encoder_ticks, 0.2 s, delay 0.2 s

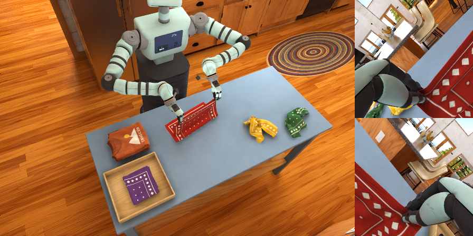R joints 71 59 -67 111 56 -72 89, 564 -143 1001, 23 5 -97, 95 19 23, 0, tips 12 32 106, 18 41 105, 3 40 106. L joints 75 54 -72 122 63 -102 123, 507 125 1000, 23 2 -97, -97 -7 -23, 0, tips 14 -33 105, 18 -43 106, 5 -40 106. Torso joints 278. Base. Camera 1203 -503 2098, -50 27 -82, 43 90 3
2857,2719,1283,3307,2688,1234,3058,0,12,32,106,18,41,105,3,40,106,2898,2668,1228,3438,2761,883,3446,0,14,-33,105,18,-43,106,5,-40,106,278,0,0,2048

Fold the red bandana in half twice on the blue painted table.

2902,2667,1279,3183,2759,1260,2969,0,15,57,95,16,27,99,4,31,102,2914,2665,1249,3340,2788,966,3335,0,15,-57,95,16,-27,99,4,-32,102,278,0,0,2048
